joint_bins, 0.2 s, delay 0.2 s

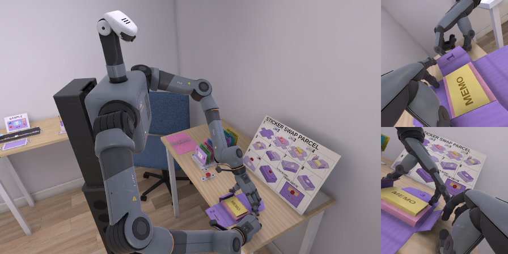R joints 11 58 -58 86 16 16 48, 515 -221 12, 20 45 -87, 80 43 41, 7, tips 18 30 107, 25 63 109, 6 44 75, -13 40 67. L joints 74 22 -118 78 27 -11 73, 522 -98 19, -4 -2 -100, -53 85 0, 96, tips 19 32 112, 33 -143 96, 6 -99 125, -17 -99 121. Torso joints 765. Base. Camera 300 -827 852, 0 86 -50, 100 -3 -5

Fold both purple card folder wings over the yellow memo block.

128 128 128 128 128 128 128 24 128 128 128 128 128 128 128 128 128 128 128 128 129 127 127 128 129 127 128 255 128 128 128 128 128 128 128 128 128 128 128 128 128 128 128 128
